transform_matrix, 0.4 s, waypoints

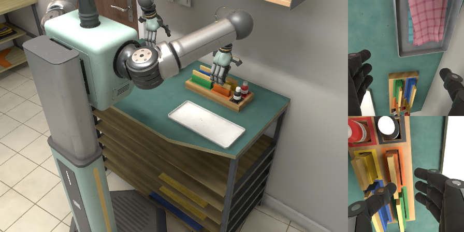R 580 -207 124, -8 0 -100, -100 0 8, 29, tips 0 -25 145, 23 22 146, 0 22 147, -23 21 146. L 576 168 196, 24 -14 -96, 97 2 24, 110, tips 0 65 145, 23 -62 147, 0 -63 146, -23 -63 147. Base. Camera -571 -910 1016, 58 50 -64, 65 -76 -1
right matrix: -0.001 -0.997 -0.082 0.580 -1.000 0.001 -0.003 -0.207 0.003 0.082 -0.997 0.124; gripper: 0.029; thumb: 0.000 -0.025 0.145; index: 0.023 0.022 0.146; middle: 0.000 0.022 0.147; ring: -0.023 0.021 0.146
left matrix: 0.014 0.971 0.240 0.576 0.990 0.021 -0.141 0.168 -0.141 0.240 -0.960 0.196; gripper: 0.110; thumb: 0.000 0.065 0.145; index: 0.023 -0.062 0.147; middle: 0.000 -0.063 0.146; ring: -0.023 -0.063 0.147
base: 0.000 0.000 0.000

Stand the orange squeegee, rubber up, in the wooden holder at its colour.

right matrix: 0.005 -1.000 -0.021 0.497 -1.000 -0.005 -0.006 -0.208 0.006 0.021 -1.000 0.161; middle: 0.000 0.023 0.147; ring: -0.023 0.022 0.146
left matrix: 0.014 0.970 0.241 0.575 0.990 0.020 -0.140 0.167 -0.140 0.241 -0.960 0.197; index: 0.023 -0.063 0.147; ring: -0.023 -0.062 0.146
